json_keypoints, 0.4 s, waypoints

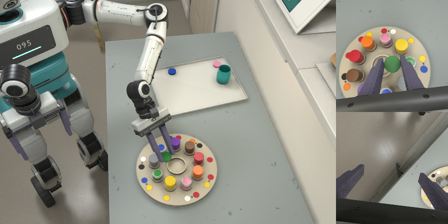R 466 -100 313, 0 0 -100, 0 100 0, 128. L 621 225 118, 57 0 -82, 0 -100 0, 38. Camera 1108 -157 1123, -49 39 -78, 62 79 1
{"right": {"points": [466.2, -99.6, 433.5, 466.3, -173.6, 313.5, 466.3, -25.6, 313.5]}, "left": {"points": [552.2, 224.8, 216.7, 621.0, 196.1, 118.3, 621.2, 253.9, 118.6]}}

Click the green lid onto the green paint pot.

{"right": {"points": [466.4, -99.1, 433.2, 466.4, -173.0, 313.1, 466.4, -25.0, 313.2]}, "left": {"points": [562.8, 178.5, 193.6, 631.4, 151.9, 95.3, 632.1, 203.8, 95.4]}}
